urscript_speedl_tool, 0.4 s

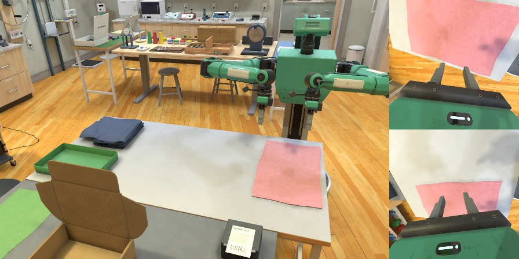R 295 659 1297, -9 96 -26, 28 27 92, 47. L 499 661 1230, -8 96 -27, 28 28 92, 47. Base. Camera 854, -2 47 88, 100 3 0

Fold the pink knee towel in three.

speedl(in_tool([-0.067, 0.036, 0.125, -0.27, 0.00, 0.06]), a=5) # right
rq_move(140) # right
speedl(in_tool([-0.081, 0.026, 0.128, -0.28, 0.03, 0.06]), a=5) # left
rq_move(139) # left
set_base([0.000, 0.000, 0.000])
